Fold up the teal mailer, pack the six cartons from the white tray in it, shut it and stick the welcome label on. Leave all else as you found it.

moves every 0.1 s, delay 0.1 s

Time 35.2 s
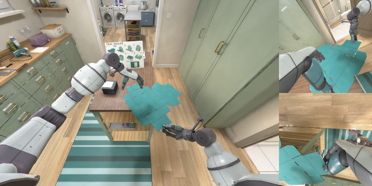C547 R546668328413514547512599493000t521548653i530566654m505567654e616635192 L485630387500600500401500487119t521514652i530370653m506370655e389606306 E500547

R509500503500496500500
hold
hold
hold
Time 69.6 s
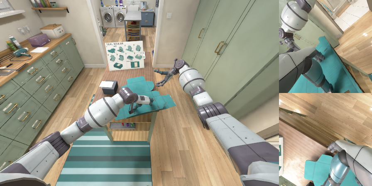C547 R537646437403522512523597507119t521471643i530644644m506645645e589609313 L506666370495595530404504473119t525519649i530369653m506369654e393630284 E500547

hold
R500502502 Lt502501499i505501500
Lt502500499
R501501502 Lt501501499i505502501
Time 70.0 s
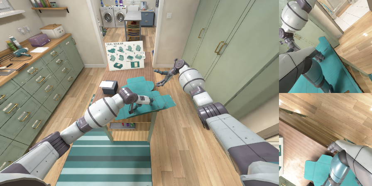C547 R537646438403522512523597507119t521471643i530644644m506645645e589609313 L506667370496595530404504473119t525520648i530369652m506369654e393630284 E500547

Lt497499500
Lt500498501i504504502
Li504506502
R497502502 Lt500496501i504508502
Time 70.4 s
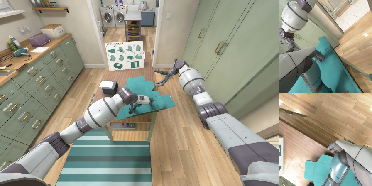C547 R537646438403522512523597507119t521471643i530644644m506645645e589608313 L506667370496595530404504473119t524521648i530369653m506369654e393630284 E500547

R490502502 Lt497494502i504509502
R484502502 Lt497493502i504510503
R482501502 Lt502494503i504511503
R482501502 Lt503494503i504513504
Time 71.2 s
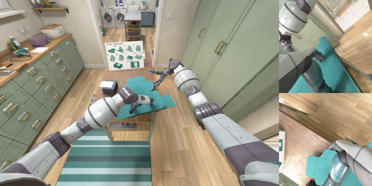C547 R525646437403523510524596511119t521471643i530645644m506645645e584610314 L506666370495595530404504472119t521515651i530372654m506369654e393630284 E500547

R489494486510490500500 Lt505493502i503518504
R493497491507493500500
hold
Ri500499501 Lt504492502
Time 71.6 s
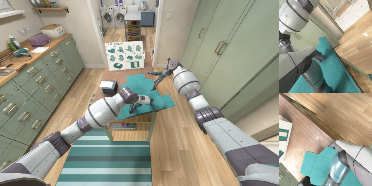C547 R521643432403523501523594525119t521471643i530645643m506645645e586614310 L506666370495595530404504473119t522514651i530373654m506369654e393630284 E500547

R500501501500500500500 L500501501500500500500t504491502i503517504
hold
Lt503493502
Ri499499501 Lt503493502
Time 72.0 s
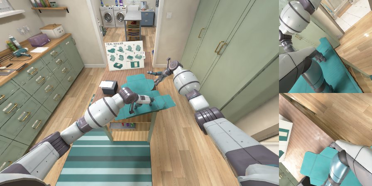C547 R521643432403523502523594525119t521471643i530645644m506645645e586614309 L507665370496595530404505473112t524508652i532383657m506369654e393630284 E500547

Lt502496501i500506501
Lt501496501i500504501
Lt501500499i499503500
Lt501502499i499502500
Lt500498500i498503501m500505500
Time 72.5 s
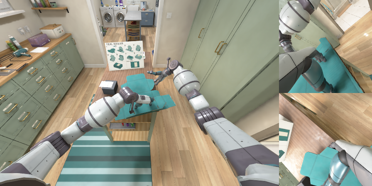C547 R521643432403523502523594525119t521471643i529645644m506645645e586614310 L507665370496595530404504473110t525507653i532383657m506369654e393630284 E500547

R498502496502497500500i500499500 L498507500499500502500t501498500i498504501m500502500
R496501491505494500500 L497510500498500503500t500496502i498503501m500506500
R495501488506493500500 L497512500498500503500t501498500i499499499m500500501
R494501487507492501500i500499500 L496514499498500504500t501502499i500494498m500497500
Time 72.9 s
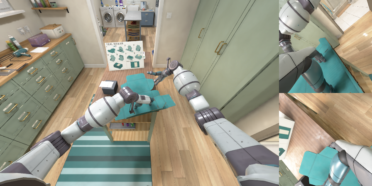C547 R520643430403524497522593531119t521471643i530645644m506645645e587615308 L507665370495595529404503473106t524505653i529383657m506374654e393629285 E500547

R493500486509490501500 L497515500498500504500t501504498i501492497
R492499484511488500500 Lt502503499i502490497
R492501481512487501500i500498501 Lt502503499i503488496
R494503481512487502500 Li504487496
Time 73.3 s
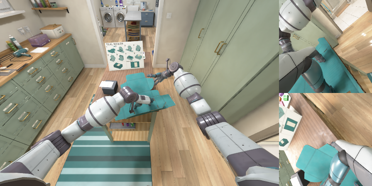C547 R518642423404526487517587547119t521471643i530646643m506645645e590619304 L506666370494596529404502473111t524507652i527381656m506370654e393629286 E500547

R498507482512486502500 Li504486495
R501509484512485503500 Lt503503500i505485495
R503512485511485504500i500498501 Lt500508500i503490497
R504512484511486504500 Lt498507500i502494498
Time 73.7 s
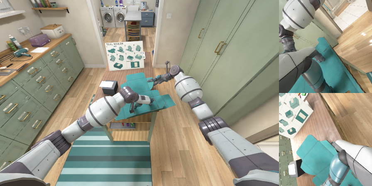C547 R518645414408527472503577564119t522471643i530644644m506645645e591623299 L506666370493596528404501473114t524507652i528374655m506370654e394629286 E500547

R505505485511486503500 Lt498508499i502499500m500501501
R507497485511486503500i499499501 Lt499498500i502503501m500502500
R510488487511485503500i499500501 Lt500495501i502504501
R511485488510485503500 L499511501t500494502i502503501m500501500
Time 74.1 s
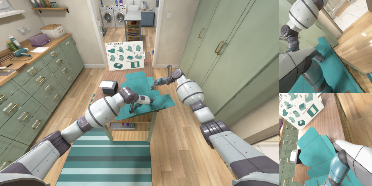C547 R521646406414529459487565574119t521471643i530645644m506645645e594624296 L506666370494596529404502473119t522514651i527371654m506371655e393629285 E500547

R507487493507489502500i500498501 Lt500495502i502502501
R503495498 Lt500497502m500499500
R500500500i502498501 Lt500498501i503501501
Lt500499500m500499500
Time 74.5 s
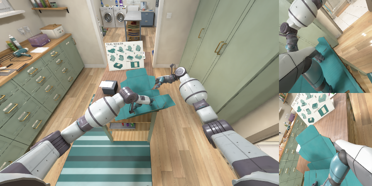C547 R523642403418531451476559577119t521471643i528645644m506645645e595622297 L506666370494596529404502473119t521512652i527371653m506372655e393629285 E500547

Lt500501500i503500500m500499500
R503500497504495503500i502498501
R508499491509490506500
R511499487512487507500
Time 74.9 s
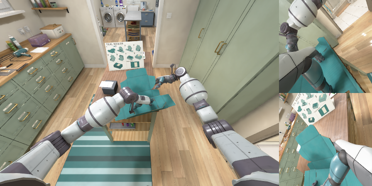C547 R524641402419531450474557578119t521471643i529645644m506645645e595623297 L506666370494596529404502473119t521513652i527372654m506371655e393629285 E500547

R512499486512485507500i502497501
R512500487512485507500
R512502487512486508500
R512507488512486509500
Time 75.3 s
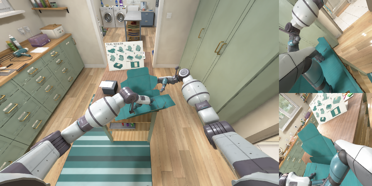C547 R530641396428534440451537579119t521471643i531644644m506645645e596623295 L506666370494596529404502473119t521513652i527372654m506371655e393629285 E500547

R512512488512487509500
R512517489512487510500
R512519490511488510500i499498501
R512522492511489510500
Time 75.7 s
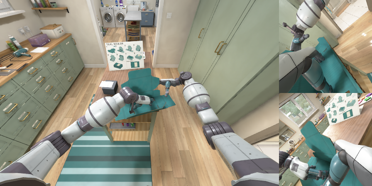C547 R535646390434536434434515574119t521471643i532645644m506645645e594624296 L506666370494596529404502473119t521513652i527372654m506371655e393629285 E500547

R512526494511490510500i498497501
R511528495511493509500
R509528495511497509500i498496502
R505523489509504507500
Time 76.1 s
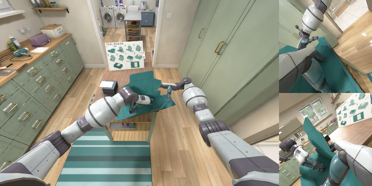C547 R540656387437539433426493566119t521471643i530646643m506645645e590624298 L506666370494596529404502473119t521513652i527372654m506371655e393629285 E500547

R501515483506510505500
R500507486503509502500i500494503
R501503493501504501500
Ri500494503
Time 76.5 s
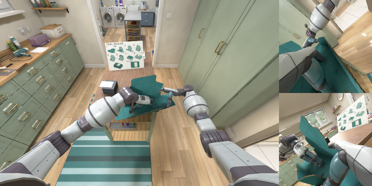C547 R540661383428540443433482572119t522471643i529646643m506645645e592633286 L506666370494596529404502473119t521513652i527372654m506371655e393629285 E500547

Ri500494503
R500501501499501500500e504499498
R498502495500506500500i500495502
R495503489500514500500
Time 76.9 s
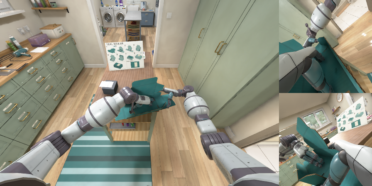C547 R540661382427539444434482573119t521471643i530644645m506645645e593633286 L506666370494596529404502473119t521513652i527372654m506371655e393629285 E500547

R492504485500519500500i500496501
R490502485500520501500
R488501489500520501500i499497501
R488501491500520500500
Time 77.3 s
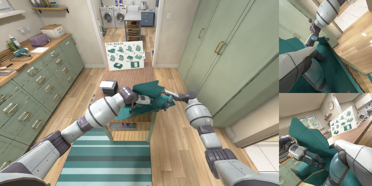C547 R536662378415539465455481587119t521471643i529643645m506645645e594644261 L506667370494596529404502473119t521513652i527372654m506371655e393629285 E500547

R491500494499514500500i500499501
Ri501501500
hold
Ri501501499
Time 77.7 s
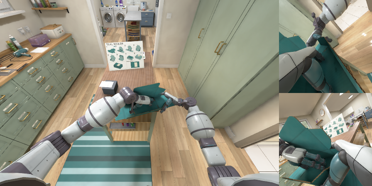C547 R533661377411540479469481593119t521471643i529642645m506646645e593648253 L506666370494596529404502473119t521513652i527372654m506371655e393629285 E500547

Ri500502499m500498500
hold
R498501502496501500500m499498501
R497500505493502499500
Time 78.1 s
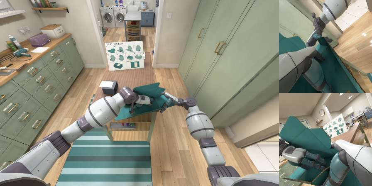C547 R533661377411540479470482594119t521471643i530644644m506645644e593647253 L506667370494596529404502473119t521513652i527372654m506371655e393629285 E500547

R496500507491502498500
R495501507490502498500
R495501507489501498500
R495502507489501498500t501501500i500499501
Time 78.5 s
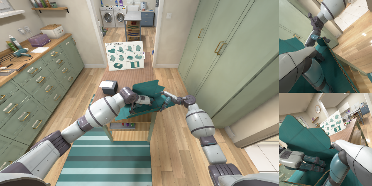C547 R532660380412540477472493596119t521471643i530644644m506645645e596646256 L506667370494596529404502473119t521513652i527372654m506371655e393629285 E500547

R496502505t501503501
Rt501506502i500497501
R498503501
Rm499498500
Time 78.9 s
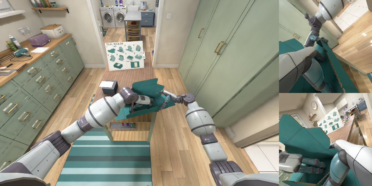C547 R532660381412541476472498596119t521474644i530641646m506645645e597645257 L506667370494596529404502473119t521513652i527372654m506371655e393629285 E500547

Rt501502501
Rm499498501
hold
hold
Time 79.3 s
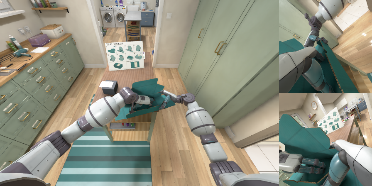C547 R532660381412541476472498596119t521475644i530641646m506644645e597645257 L506667370494596529404502473119t521513652i527372654m506371655e393629285 E500547

R497503503
R496503506
R496503508
R496502508497500501500m500499500
Rt498503502i500498501m500498501
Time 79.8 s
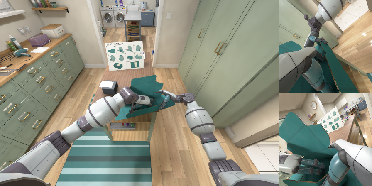C547 R531660382412540475472499596119t522475644i530641645m506643646e596644259 L506666370494596529404502473119t521513652i527372654m506371655e393629285 E500547

Rt498504502
Rt499505503i500497502
Rt500507503
Rt501509503
R499501499t501510504i499498501m500499500
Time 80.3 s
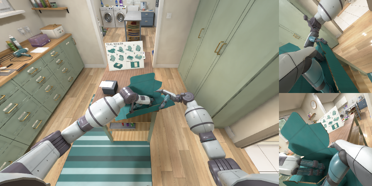C547 R531660383412540474472500596119t520473644i530639647m506641647e596644260 L506666370494596529404502473119t521513652i527372654m506371655e393629285 E500547

R499501496t501510504i499497501
R499501496t501511504i499495502m500497501
Ri500495502
Rt501509503i500494502m500497501
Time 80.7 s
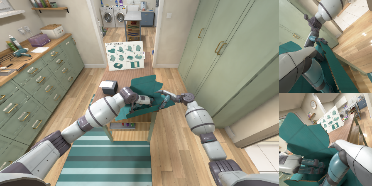C547 R531660381412540474472500596119t520480647i529638648m506640647e596645258 L506667370494596529404502473119t521513652i527372654m506370655e393629285 E500547

Rt501509503i500494502
Rt501507502i500495502m500498501
Rt501506502i500497502
Rt501503501i500498501
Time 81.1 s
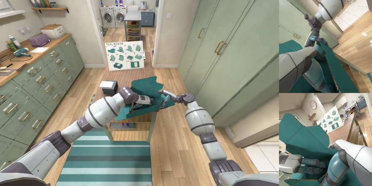C547 R531660381412540474472500596119t520482648i530634649m506638648e596645258 L506667370494596529404502473119t521513652i527372654m506370655e393629285 E500547

Rt501501500i500500501
Rt500499500i500501500m500500501
Rm500500501
R498501502t500501500i500498500m500500499
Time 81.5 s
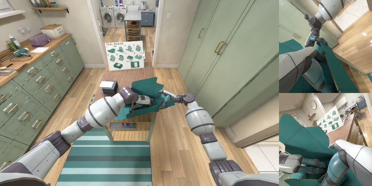C547 R531660381412540474472500596119t520481648i530636649m506638648e596645258 L506667370494596529404502473119t521513652i527372654m506370655e393629285 E500547

Rt500501500i500499500m500500499
R498501502t500501500m500501499
R498501502t499500500i500501499m500502499
Rt498499499i500502498m500503498
